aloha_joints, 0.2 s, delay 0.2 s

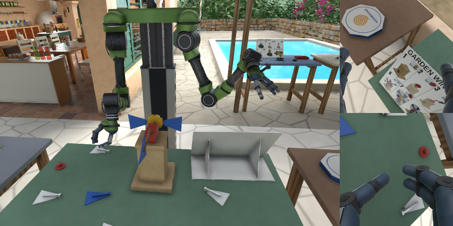R joints -11 7 113 0 -95 109, 551 -216 187, 24 -58 -78, -35 -80 49, 19, tips 0 -18 146, 12 17 147, -12 17 146. L joints 70 19 129 61 -106 92, 381 633 410, 54 50 -68, 72 -69 6, 126, tips 0 75 145, 12 -74 147, -12 -74 147. Torso joints 615. Base. Camera 1417 260 797, -89 -11 -44, -11 99 -2
[1.219, 0.334, 2.259, 1.071, -1.852, 1.607, 1.00, 0.000, 0.075, 0.145, 0.012, -0.074, 0.147, -0.012, -0.074, 0.147, -0.192, 0.123, 1.965, -0.008, -1.664, 1.903, 0.15, 0.000, -0.018, 0.146, 0.012, 0.017, 0.147, -0.012, 0.017, 0.146, 0.615, 0.000, 0.000, 0.000]

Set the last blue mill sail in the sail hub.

[1.220, 0.334, 2.260, 1.072, -1.852, 1.607, 1.00, 0.000, 0.075, 0.145, 0.012, -0.074, 0.147, -0.012, -0.074, 0.147, -0.134, 0.255, 1.722, 0.083, -1.492, 2.194, 0.15, 0.000, -0.018, 0.146, 0.012, 0.017, 0.147, -0.012, 0.017, 0.146, 0.615, 0.000, 0.000, 0.000]
